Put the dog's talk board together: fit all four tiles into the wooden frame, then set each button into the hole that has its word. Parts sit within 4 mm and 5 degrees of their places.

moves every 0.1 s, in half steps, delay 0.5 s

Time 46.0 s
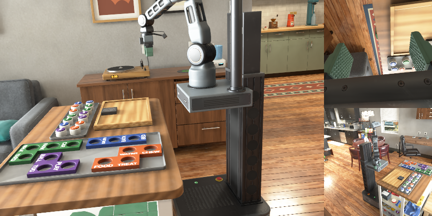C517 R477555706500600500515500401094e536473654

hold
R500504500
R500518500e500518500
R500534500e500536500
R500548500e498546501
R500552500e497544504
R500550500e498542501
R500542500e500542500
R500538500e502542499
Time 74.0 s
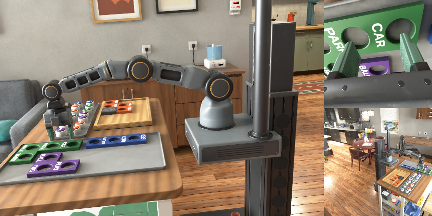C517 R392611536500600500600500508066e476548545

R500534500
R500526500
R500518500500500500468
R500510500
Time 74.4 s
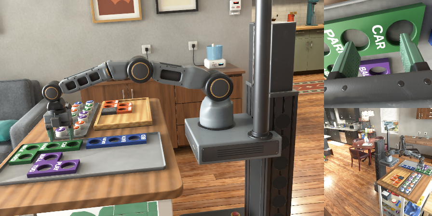C517 R392613537500600500600500508066e476548545

R500506500
hold
hold
R500500500
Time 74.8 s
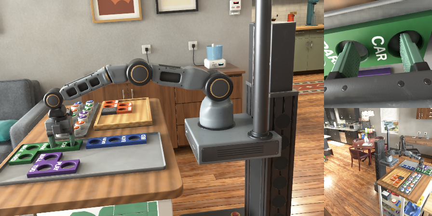C517 R392620537499600500600501507066e475551545

hold
hold
hold
hold
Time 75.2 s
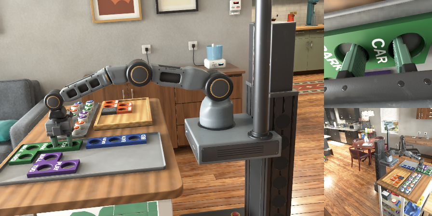C517 R392621537499600500600501507043e475551545

R500486500
R500470500
R500456500
R501454502
R504466509498510501500
R509482520498524501500
R519488540500544500500
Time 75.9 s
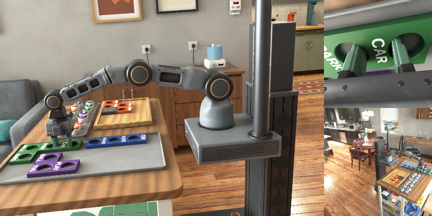C517 R392620537499600500600501507042e475551545

R529486557501562502500
R534486568501572502500
R536490572500578500500
R536496572500578500500
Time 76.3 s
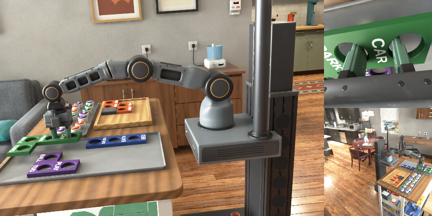C517 R393612537499600500600501504042e476547546

R536498572501578502500
R536498572501578502500
R536498572502580499500
R535498570502578499500
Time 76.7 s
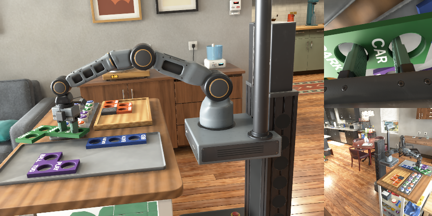C517 R398609548499600500593501462042e480535551

R535498570502578499500
R537498571502578499500
R536498572502578499500
R536500572502580499500
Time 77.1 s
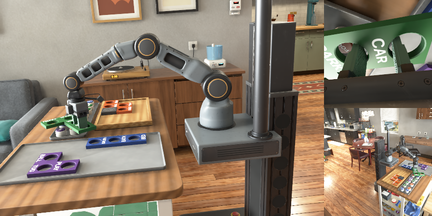C517 R406609564499600501555501417042e485527558

R535498570503578501500
R537500571503578501500
R536498572502578499500
R535500570501578497500
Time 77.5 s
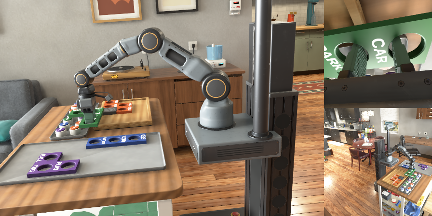C517 R414609579500600501499501400042e489523564

R535502570502578499500
R536504567502576499500
R531506563502570499500
R524508546502554499500
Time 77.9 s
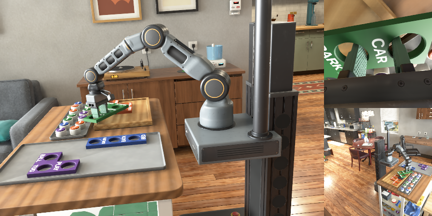C517 R422609595501600502442502418042e493520571

R516506530500534500500
R507502515500516500500
hold
R500498500501500497500
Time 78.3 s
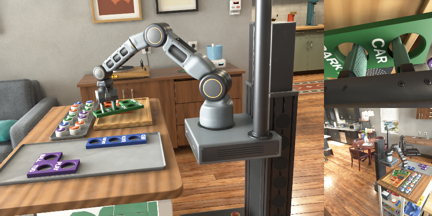C517 R429609610502600501407502464042e497519578

hold
hold
hold
R499504498
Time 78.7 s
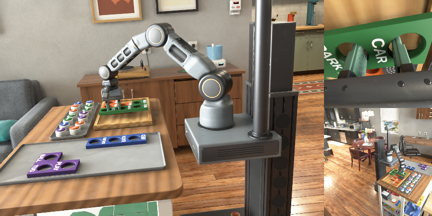C517 R433611617502600500400502492042e498520582

R499508498
R499510498
R500510500
R500510500
R500510500
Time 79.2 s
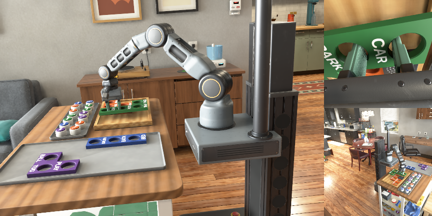C517 R433611617503600500400503492042e498520582

R500510500
R500510500
R500510500
R498506501
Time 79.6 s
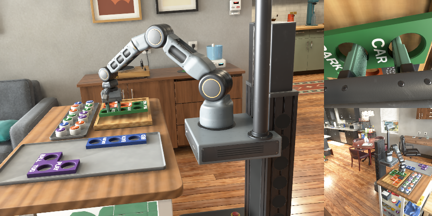C517 R433613617503600500400503492042e497521582

R495500504
R495498504
R495500504
R495502504
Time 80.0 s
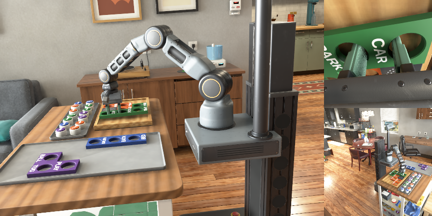C517 R433615617503600500400503492042e496522582

R495506504
R498510501501500502500
R499512498500500504500
hold
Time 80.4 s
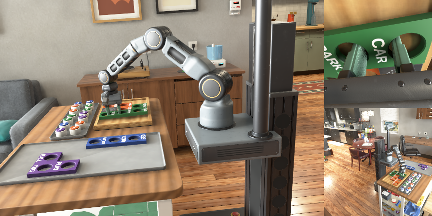C517 R433616618503600500400503492042e495523583

hold
R500502500500500500521
hold
hold
